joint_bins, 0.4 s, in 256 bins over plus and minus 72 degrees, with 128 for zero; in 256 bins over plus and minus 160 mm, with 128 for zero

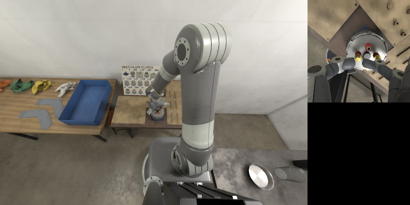R joints -13 26 11 131 -19 27 74, 423 154 115, 0 0 -100, 67 -74 0, 14, tips 0 -20 158, 30 121 160, 0 17 160, -30 124 158. Torso joints 844. Camera 10 159 874, 55 1 -84, 3 -100 0

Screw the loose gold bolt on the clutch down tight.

147 131 149 128 103 132 62 23 128 128 128 128 130 126 128 128 128 128 128 128 128
